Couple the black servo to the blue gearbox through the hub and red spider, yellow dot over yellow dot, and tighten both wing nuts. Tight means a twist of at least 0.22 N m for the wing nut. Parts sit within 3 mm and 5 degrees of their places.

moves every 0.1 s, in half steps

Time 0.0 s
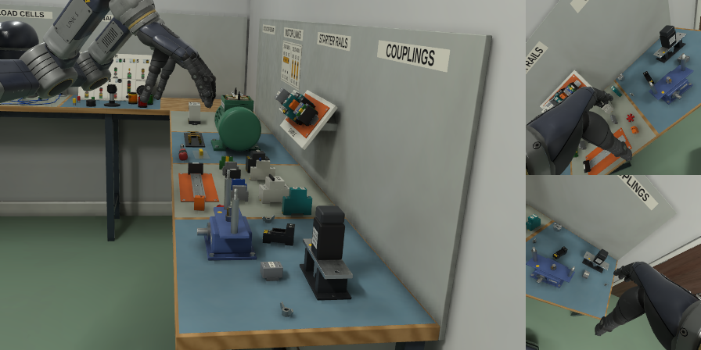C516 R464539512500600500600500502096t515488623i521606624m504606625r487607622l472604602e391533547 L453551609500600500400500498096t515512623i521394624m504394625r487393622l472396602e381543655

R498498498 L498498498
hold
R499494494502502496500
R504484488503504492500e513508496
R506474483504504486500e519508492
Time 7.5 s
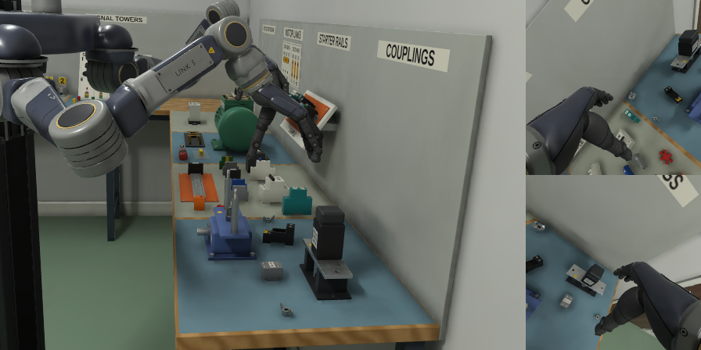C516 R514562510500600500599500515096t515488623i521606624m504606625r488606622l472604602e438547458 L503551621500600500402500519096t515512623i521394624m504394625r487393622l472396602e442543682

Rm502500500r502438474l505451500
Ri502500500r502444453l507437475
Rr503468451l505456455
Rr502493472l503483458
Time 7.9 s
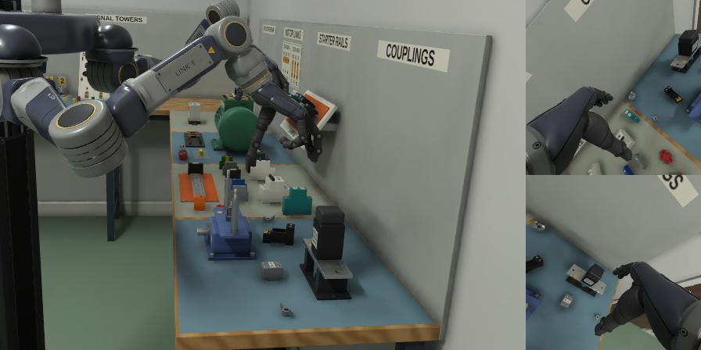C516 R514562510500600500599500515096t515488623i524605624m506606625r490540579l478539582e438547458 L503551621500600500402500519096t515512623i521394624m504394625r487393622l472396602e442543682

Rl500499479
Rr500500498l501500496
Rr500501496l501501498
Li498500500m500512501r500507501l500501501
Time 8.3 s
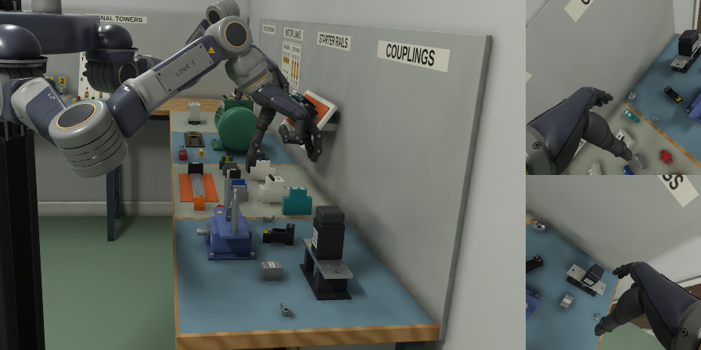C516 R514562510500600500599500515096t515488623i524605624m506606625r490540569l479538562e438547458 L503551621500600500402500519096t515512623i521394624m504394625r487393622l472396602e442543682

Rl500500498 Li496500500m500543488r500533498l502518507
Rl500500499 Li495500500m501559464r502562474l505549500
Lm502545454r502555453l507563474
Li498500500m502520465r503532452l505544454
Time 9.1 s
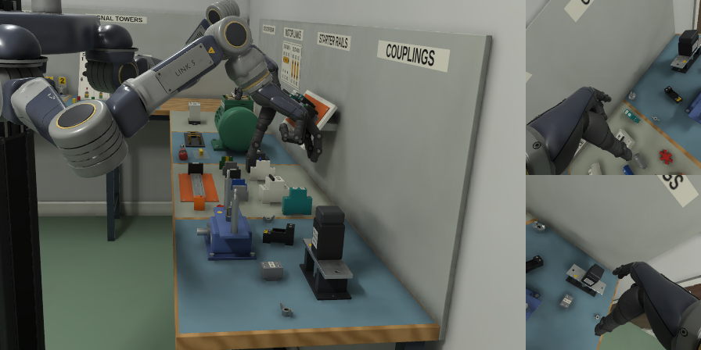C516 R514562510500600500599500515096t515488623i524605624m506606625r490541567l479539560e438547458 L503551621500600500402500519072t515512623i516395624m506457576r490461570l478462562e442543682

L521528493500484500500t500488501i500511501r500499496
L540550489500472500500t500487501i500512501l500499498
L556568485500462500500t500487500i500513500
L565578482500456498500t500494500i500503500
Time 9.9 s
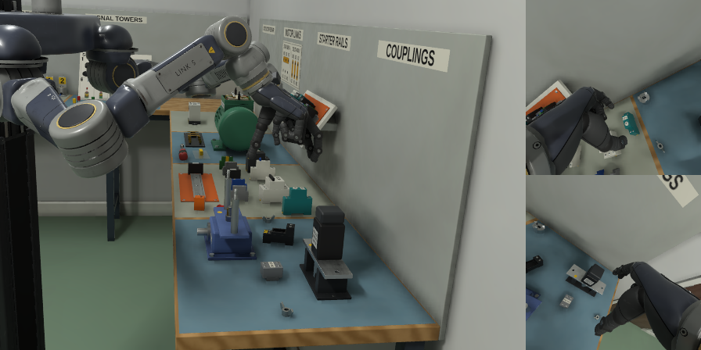C516 R514562510500600500599500515096t515488623i524605624m506606625r490541567l479539560e438547458 L526580615500600499406499466039t515490624i516416625m506456574r490460566l479461559e458550670

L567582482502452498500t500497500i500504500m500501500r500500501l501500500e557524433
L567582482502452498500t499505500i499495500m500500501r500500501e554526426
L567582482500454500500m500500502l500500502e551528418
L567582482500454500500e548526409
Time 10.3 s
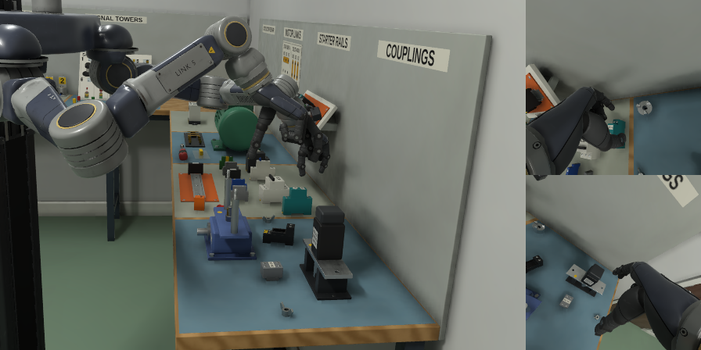C516 R514562510500600500599500515096t515488623i524605624m506606625r490541567l479539560e438547458 L541598612499600500424499435036t515488624i515418625m506456574r490460566l479461559e470555654

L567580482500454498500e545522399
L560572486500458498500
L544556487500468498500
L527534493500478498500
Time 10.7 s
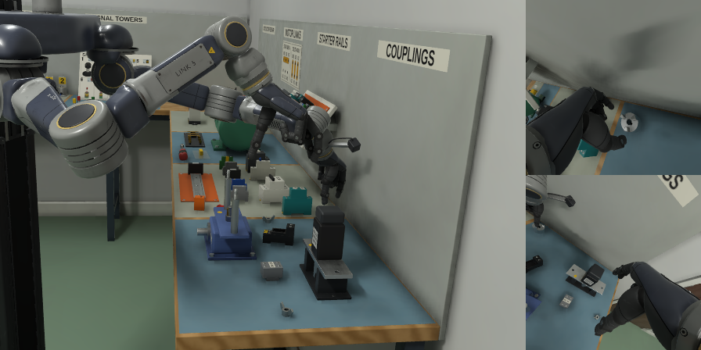C516 R514562510500600500599500515096t515488623i524605624m506606625r490541567l479539560e438547458 L554614608499600500446500416038t514490624i515417625m506456574r490460566l478461560e477559634

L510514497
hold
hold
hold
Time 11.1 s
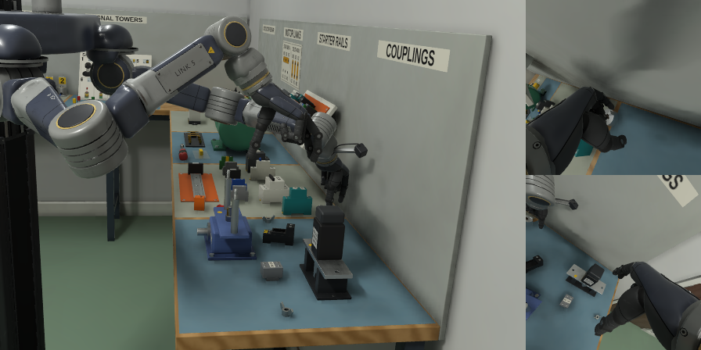C516 R514562510500600500599500515096t515488623i524605624m506606625r490541567l479539560e438547458 L556616608500600500450500413038t514490624i515417625m506456574r490460566l478461560e478559631

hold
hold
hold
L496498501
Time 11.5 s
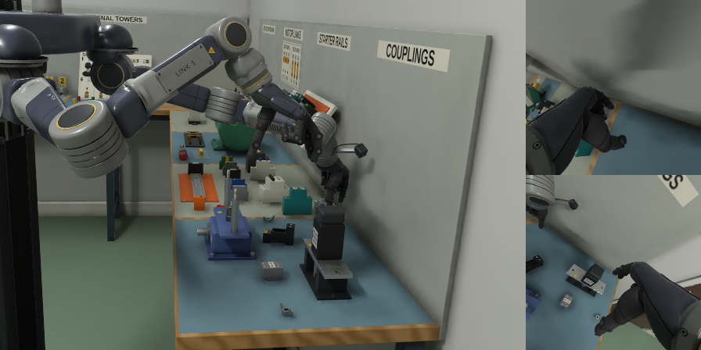C516 R514562510500600500599500515096t515488623i524605624m506606625r490541567l479539560e438547458 L556616608500600500450500413038t514490624i515417625m506456574r490460566l478461560e478559631

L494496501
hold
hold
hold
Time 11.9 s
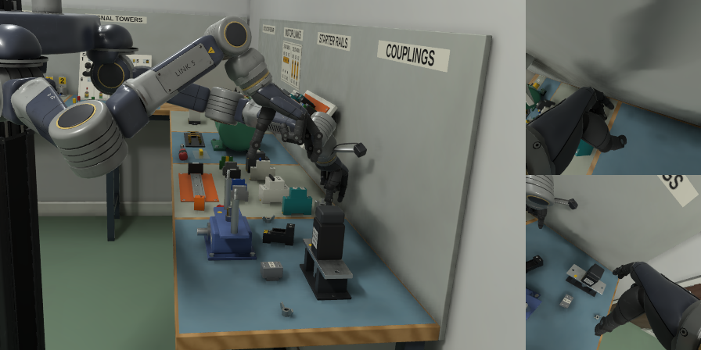C516 R514562510500600500599500515096t515488623i524605624m506606625r490541567l479539560e438547458 L556615608500600500450500413038t514490624i515417625m506456574r490460566l478461560e478559631

R517516508t500507501i500490501m500492500 L491490521498496498500
R540534519t500512501i500485501m500488500 L486482545499490496500
R561550528t500512501i500486500m500488500 L484484562497486494500
R572558533t500513500i500489500m500488500 L483490570495484491500e481502554
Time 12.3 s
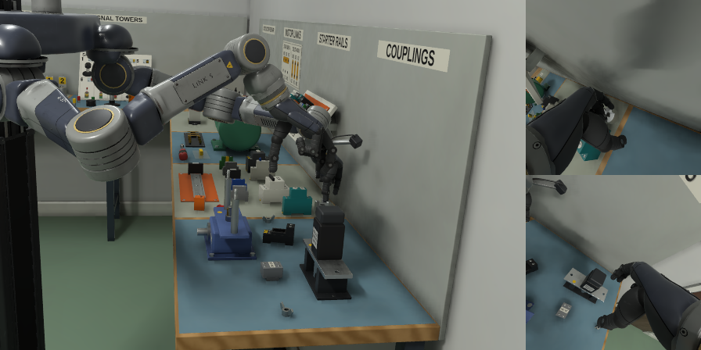C516 R524570514499600500599501515077t515500624i524590625m506594625r490541567l479539560e442550462 L553613618504600498457500410038t514490624i515417625m506456574r490460566l478461560e476560639

R576564534t500505500i500495500m500490500 L485500569497484492500e480504548
R575562532t500506500i500497500m500495500 L488508561497486494500e481510536
R559550524t500504500i500499500 L489514551497488494500e482514528
R540534515t500512500i500494500m500497500r500500498l500500498 L491514541499490496500e485510520
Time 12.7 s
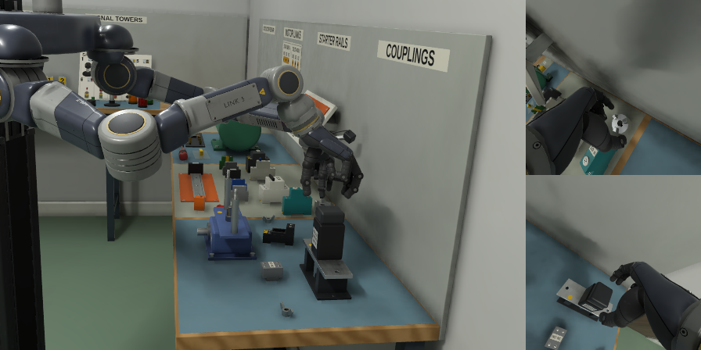C516 R539583521499600500599501515064t515507624i524586625m506587625r490541566l479539560e450553473 L552615631509599496466500406038t514490624i515417625m506456574r490460566l478461560e471562649

R519516508t500503500i500498500m500498500r500500499l500500499 L493508523
Rt500499500i500501500l500500501
Ri500503500r500500501l500500501
L498498498500500498500
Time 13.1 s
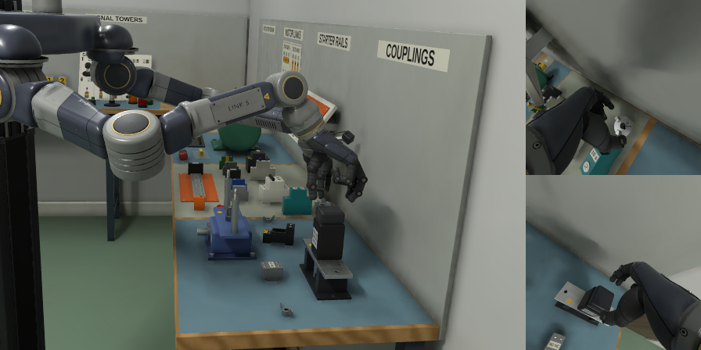C516 R541584521500600500599500515061t515509624i524585625m506585625r490540566l479539560e451553476 L551616632510599497467500405038t514490624i515417625m506456574r490460566l478461560e470563650

hold
hold
hold
L496512498500498500500
L494528497
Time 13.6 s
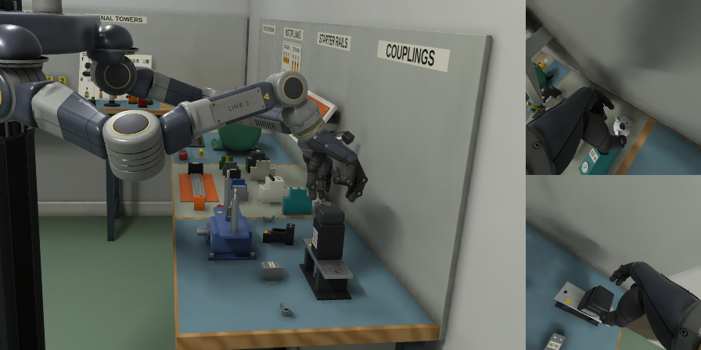C516 R541584521500600500599500515062t515508624i524585625m506585625r490540566l479539560e451553475 L551617632510599497468500405038t514490624i515417625m506456574r490460566l478461560e470563650

L494536499500498502500
L496534499
L498530498
L496526499
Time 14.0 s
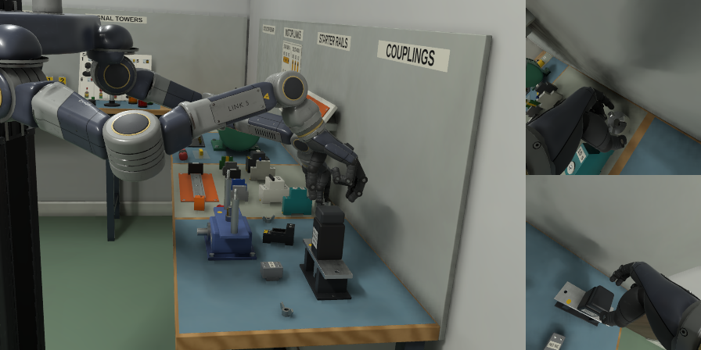C516 R541584521500600500599500515062t515508624i524585625m506585625r490540566l479539560e451553475 L551625632509600497469500405038t514490624i515417625m506456574r490460566l478461560e469567648

L498514500
L498504500
hold
Lt500494500i500505500
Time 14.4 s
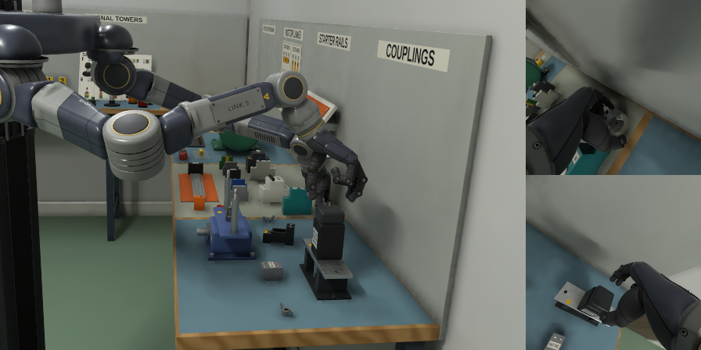C516 R541584521500600500599500515062t515508624i524585625m506585625r490540566l479539560e451553475 L551627632509600497469500405038t514490624i515417625m506456574r490460566l478461560e469568647

Lt500486500i500513500
hold
Lt500497500i500504500
Lt501498499i501504499m500500499r500500499l501500499
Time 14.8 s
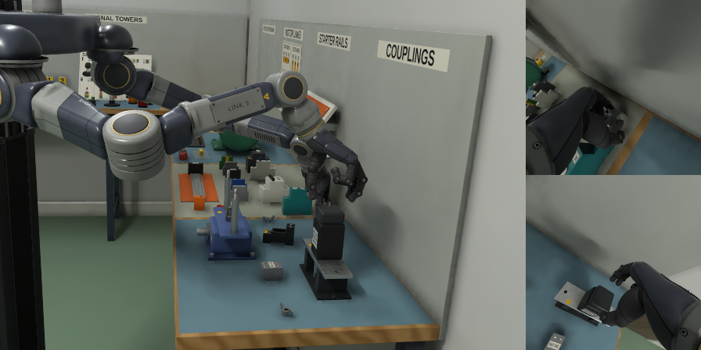C516 R541584521500600500599500515062t515508624i524585625m506585625r490540566l479539560e451553475 L551627632509600497469500405026t514482625i515425625m506457574r490460566l478461560e469568648

Lt502490498i502511498m500500497r500500497l501500497
Lt502483497i502517497
Lm500500497r500500497l501500497
Lt502481496i502518496m500500497r500500497l501500497
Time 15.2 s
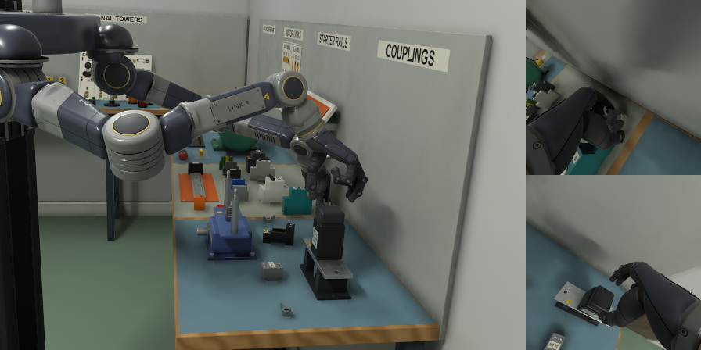C516 R541584521500600500599500515062t515508624i524585625m506585625r490540566l479539560e451553475 L551627632509600497469500405024t515481624i515427625m506456571r490460563l479461557e469568648

Lt501480496i502518496m500500497
Lm500500497r500500497l500500498
L498494500m500500497r500500497l500500498
L498472500
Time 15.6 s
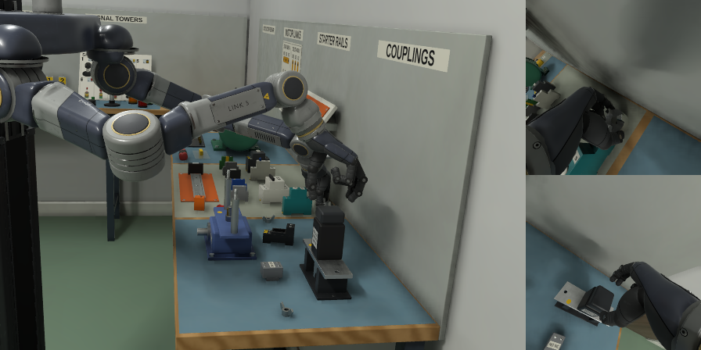C516 R541584521500600500599500515062t515508624i524585625m506585625r490540566l479539560e451553475 L551626632509600497469500405024t514481624i515427625m506456567r490460559l479461554e469568648

L498446500t503481496m500500497r500499497l500499498e507474507
L496422499e509462511
L496408499e509460509
L496404498500502500500t502481496m500499498r499499499l500499499e509460507
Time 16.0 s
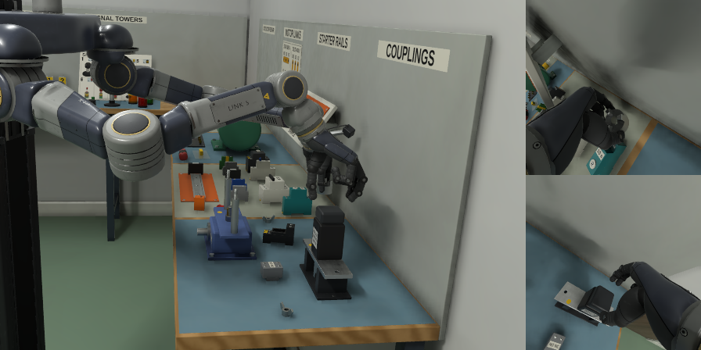C516 R541584521500600500599500515062t515508624i524585625m506585625r490540566l479539560e451553475 L551609632510599497469500405024t515481624i515427625m506456564r490459557l479460552e470561650

L491408489500504500500e509460505
L472424468500516500500e500470514
L452444448500528500500r500498499l500499499e491486521
L440464434500534500500e487500521
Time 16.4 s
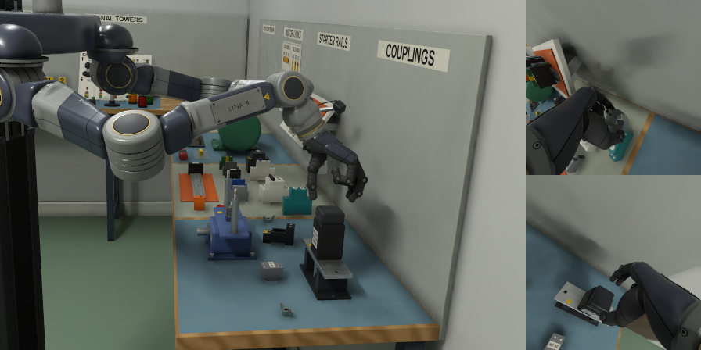C516 R541584521500600500599500515062t515508624i524585625m506585625r490540566l479539560e451553475 L545596626509599496458500409025t515481624i515427625m506455563r490458556l478459551e469555655

L433480425500538500500e490504515
L432488421500540500500e491508511
L432488421500542502500e496506503
L432488421500542502500e500502498
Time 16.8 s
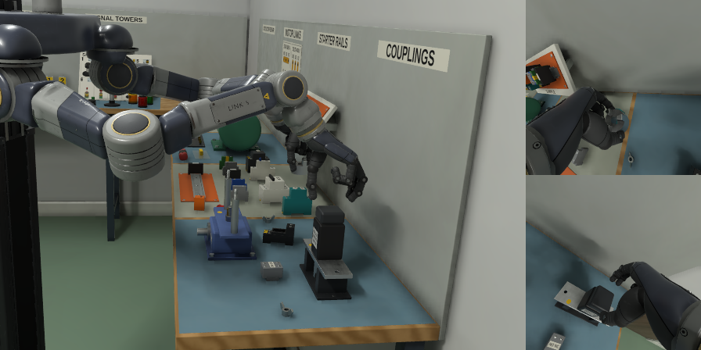C516 R541584521500600500599500515062t515508624i524585625m506585625r490540566l479539560e451553476 L529592607507599493430500428025t515481624i515427625m506455563r490457556l478458551e467556658

L432488421500540500500e502502496
L432486421500540500500e507500489
L432486421500542502500e510500485
L432488421500542502500e512498481
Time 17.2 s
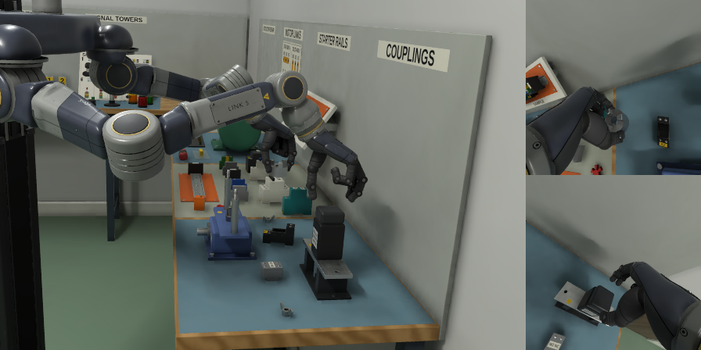C516 R541584521500600500599500515062t515508624i524585625m506585625r490540566l479539560e451553476 L516590592505600492413500450025t515481624i515427625m506455563r490457556l478458551e468556656

L432488421500540502500e517496476
L432488421500540500500e520494470
L432486421498540500500
L432486421498542502500
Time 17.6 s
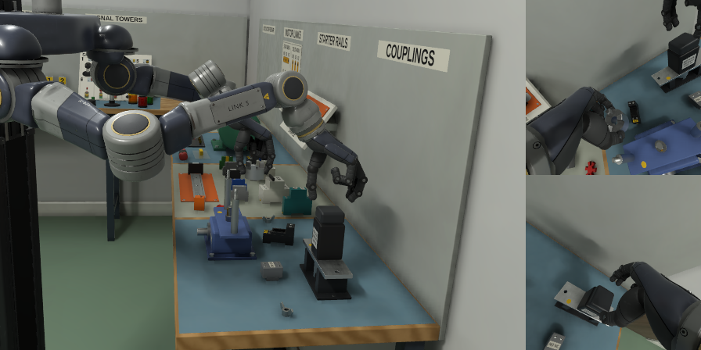C516 R541584521500600500599500515062t515508624i524585625m506585625r490540566l479539560e451553476 L500587572502600490402500482025t515481624i515427625m506455563r490457556l478458551e472555650

L435494425500540502500
L447518439500532500500e513508465
L459542454500522500500e505518478
R498500500 L477550477500512500500e497524494
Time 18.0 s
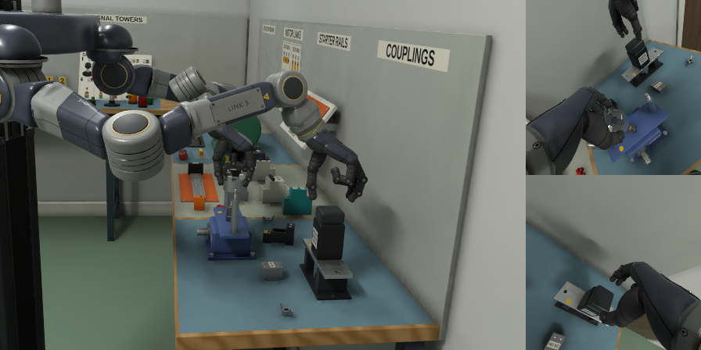C516 R541584521500600500599500515062t515508624i524585625m506585625r490540566l479539560e451553476 L489593560499600491400500504025t515481624i515427625m506455563r490457556l478458551e475557642

L491546493e494522503
L498526502e495512509
L500508502498500500500
hold
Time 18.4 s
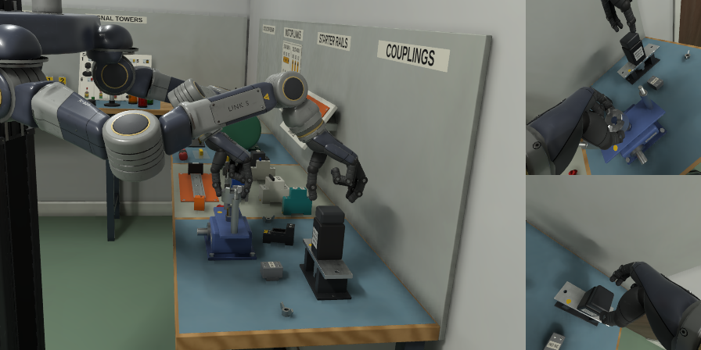C516 R541584521500600500599500515062t515508624i524585625m506585625r490540566l479539560e451553476 L489598560499600490400500505025t515481624i515427625m506455563r490457556l478458551e474560643

hold
hold
L498508500502496500500
L498516498502494500500
L498520498500494500500
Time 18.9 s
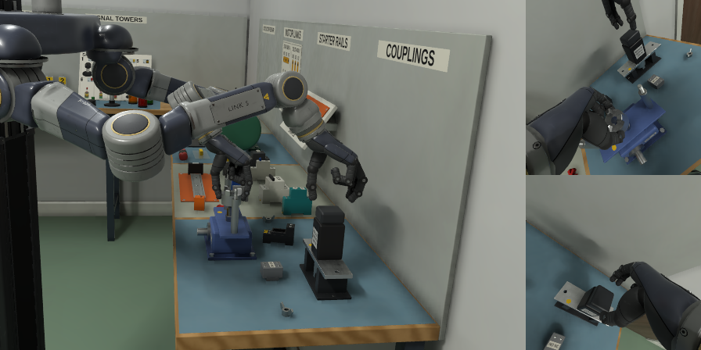C516 R541584521500600500599500515062t515508624i524585625m506585625r490540566l479539560e451553476 L489600560499600491400499502025t515481624i515427625m506455563r490457556l478458551e474561642

L498520500
L498518502
L498518502
L498520500
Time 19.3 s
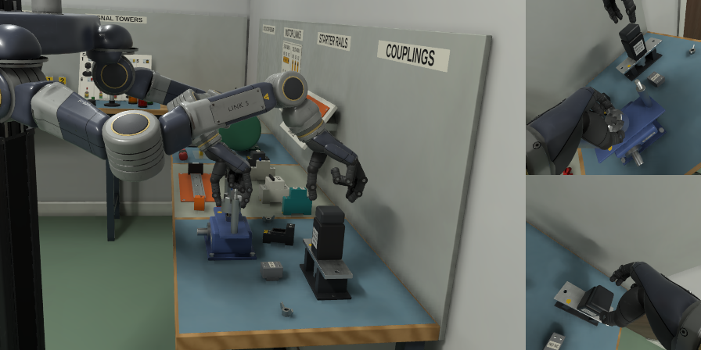C516 R541584521500600500599500515062t515508624i524585625m506585625r490540566l479539560e451553476 L489604560499600491400499501025t515481624i515427625m506455563r490457556l478458551e473564642

L498518500
hold
L498502500
hold
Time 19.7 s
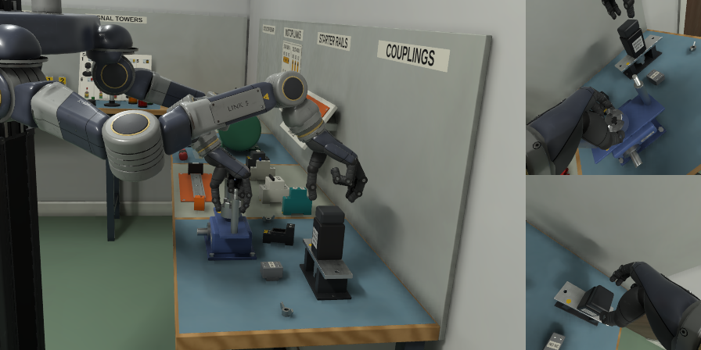C516 R541584521500600500599500515062t515508624i524585625m506585625r490540566l479539560e451553476 L489607560500600491400500501025t515481624i515427625m506455563r490457556l478458551e473565642

hold
Lt502485497i501514497
Lt500495499i500505499
Lt500501500i500499500
Lt500502500i501498500
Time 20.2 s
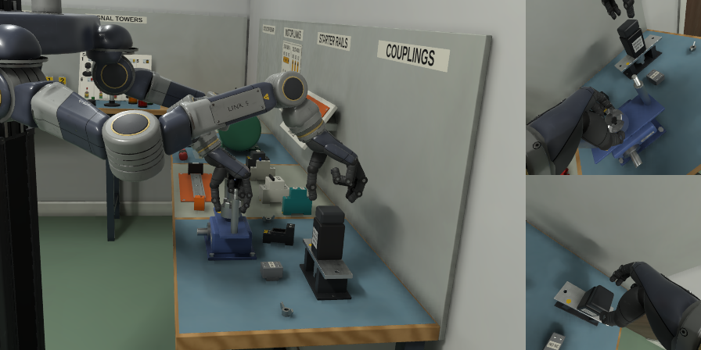C516 R541584521500600500599500515062t515508624i524585625m506585625r490540566l479539560e451553476 L489607560500600491400500501027t515482624i515426625m506455563r490457556l478458551e473565642

Lt500503500i500497500
Lt500504500i500496500
Lt500504500i500495500m500501505r500502504l500502504
Lm500502507r500501504l500501503
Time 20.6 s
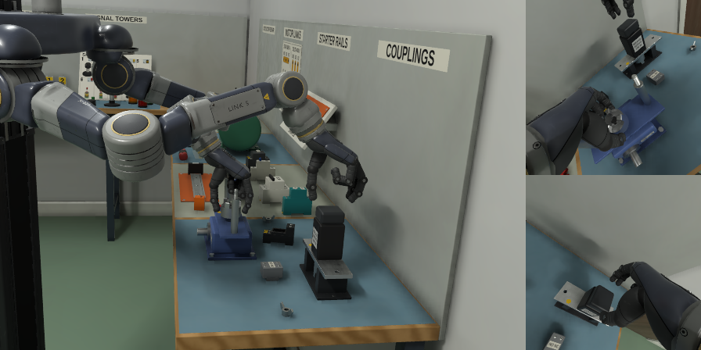C516 R541584521500600500599500515062t515508624i524585625m506585625r490540566l479539560e451553476 L489607560499600491400500501032t515486624i515422625m506456564r490458556l478459551e473565642

Lt500501500i500498500m500501509r500502507l501502506
Lm500500506l501500503
L498494502m500499504r500500504l500500503
L498470502r500500502l500500502e508478499
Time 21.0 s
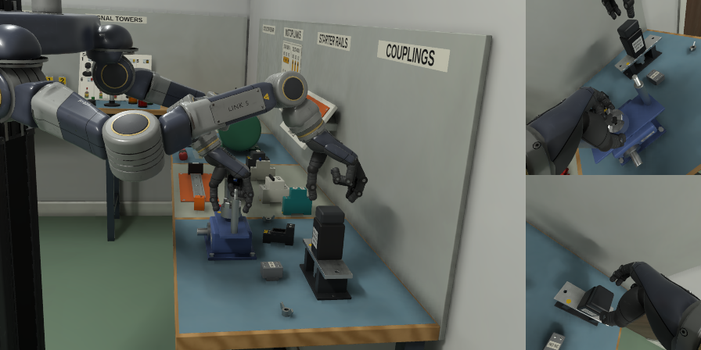C516 R541584521500600500599500515062t515508624i524585625m506585625r490540566l479539560e451553476 L489606560499600491400499501034t515487624i515420625m506457573r490459564l478460557e473565642

L498442502500502500500t501502500i500498500r500500502
L497416510500508498500m500500501
L495404522502518498500t500502500r500500502l501500501
L494426546502534498500
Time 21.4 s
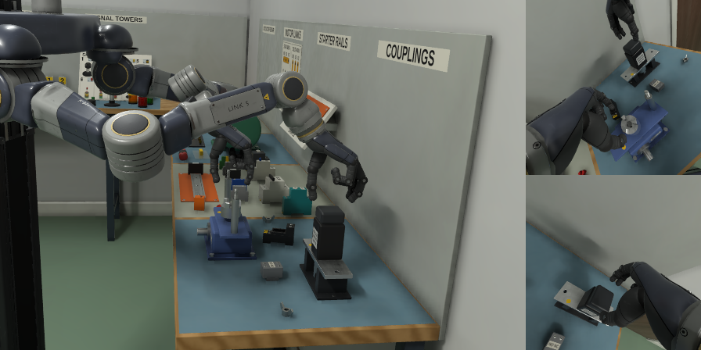C516 R541584521500600500599500515062t515508624i524585625m506585625r490540566l479539560e451553476 L489588563500600492401501511037t515489624i515418625m506456574r490459566l479460559e474557644

L492460565502548498500e442492609
L490492577502556498500l500501501e412512624
L490514577502558498500e392530615
L488526575502558498500e383536596
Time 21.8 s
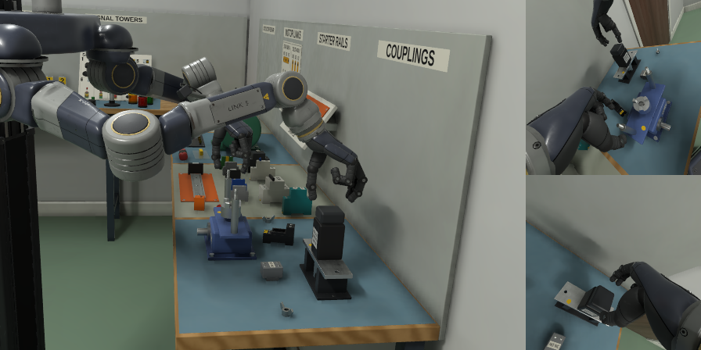C516 R541584521500600500599500515062t515508624i524585625m506585625r490540566l479539560e451553475 L487588580498600494414501550037t515489624i515418625m506456574r490459566l479461560e457559668

L490528575502558498500e383530576
L490530575502558496500
L490530575502558496500
L490530575502560496500
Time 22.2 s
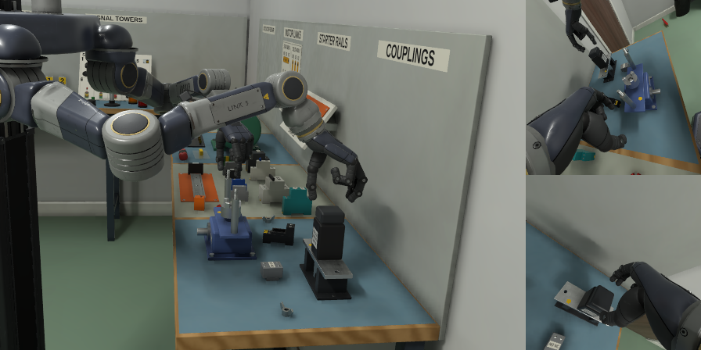C516 R541584521500600500599500515062t515508624i524585625m506585625r490540566l479539560e451553476 L485594596497600496443502582037t515489624i515418625m506456574r490459566l479461560e433565681

L490530575502560496500
L491530573502558496500
L491530573502558496500
L488532575502560496500
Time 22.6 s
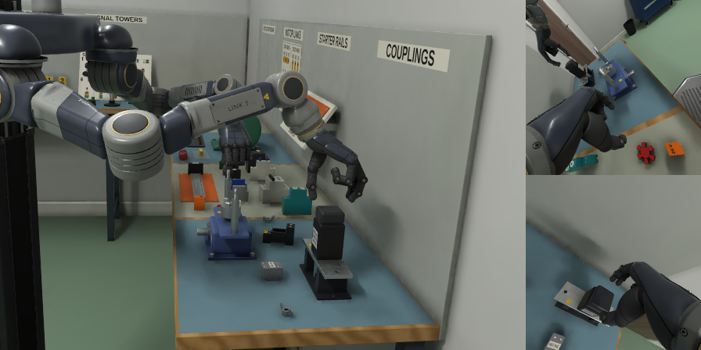C516 R541584521500600500599500515062t515508624i524585625m506585625r490540566l479539560e451553476 L483601613499600498483502599037t515489624i515418625m506456574r490459566l479461560e422569683

L489536573504558497500
L490550559504550499500e506500499
L492562543502538498500e504506497
L495564526502522498500
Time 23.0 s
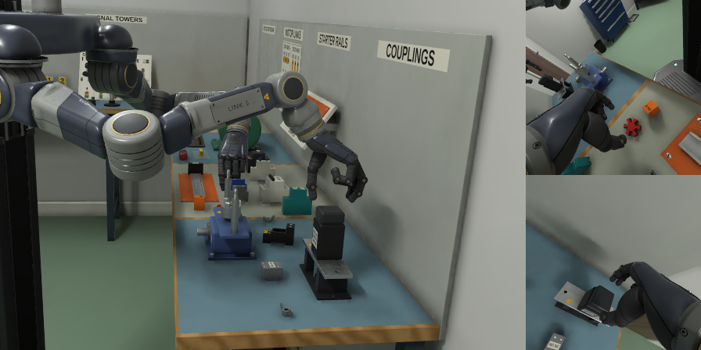C516 R541584521500600500599500515062t515508624i524585625m506585625r490540566l479539560e451553476 L482611624500600499514501599037t515489624i515418625m506456574r490459566l479461560e421571683

L497554510
L498530500
L498508498
hold
hold
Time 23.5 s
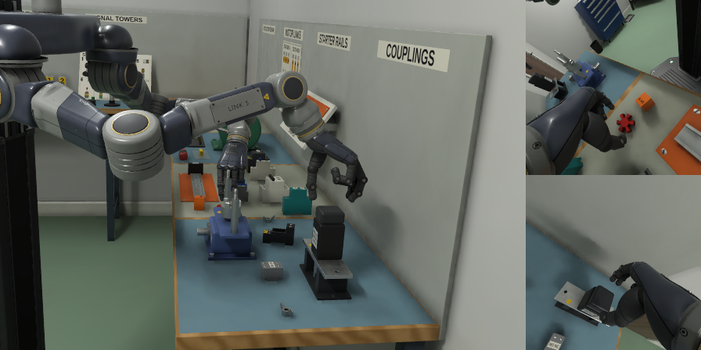C516 R541584521500600500599500515062t515508624i524585625m506585625r490540566l479539560e451553476 L482619626500600500517500598037t515489624i515418625m506456574r490459566l479461560e421574681

hold
hold
hold
L498498498
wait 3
L497520496
L495540493500498500500
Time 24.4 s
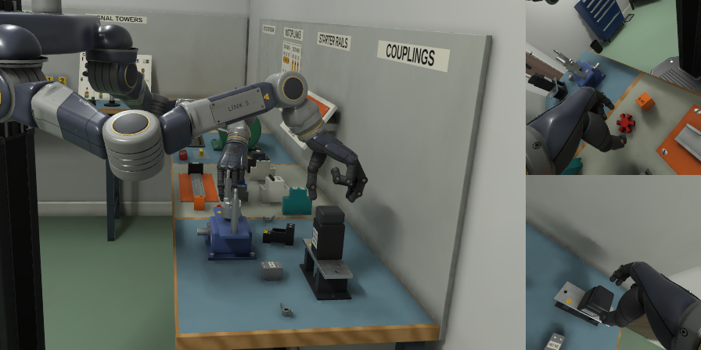C516 R541584521500600500599500515062t515508624i524585625m506585625r490540566l479539560e451553476 L482619625500600500517500598037t515489624i515418625m506456574r490459566l479461560e421574681

L497544494
L498538498e499512494
L498522500e500504498
L496506499e500502498
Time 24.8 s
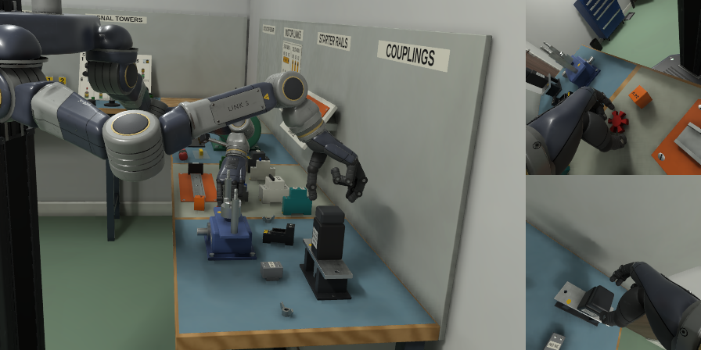C516 R541584521500600500599500515062t515508624i524585625m506585625r490540566l479539560e451553476 L482629625500600500516500599037t515489624i515418625m506456574r490459566l479461560e419578679

Le502500498
Lt500496500i500504500
Lt500488500i500512500
Lt500488500
